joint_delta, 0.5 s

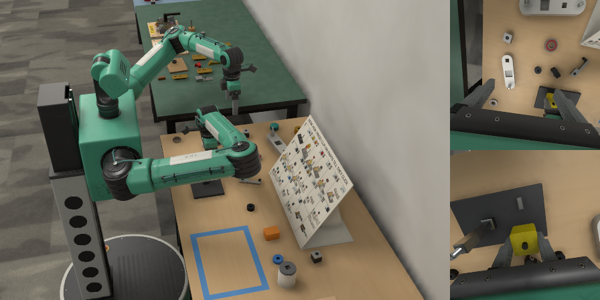R joints 103 16 -98 118 -81 81 -79, 410 23 71, 0 0 -100, 1 100 0, 43. L joints 114 39 -93 105 111 -97 67, 533 158 229, 0 0 -100, 0 -100 0, 110. Torso joints 492. Base. Camera 130 -1579 1325, 17 78 -60, 98 -22 -1

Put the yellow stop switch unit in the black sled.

R488495490498485493498490
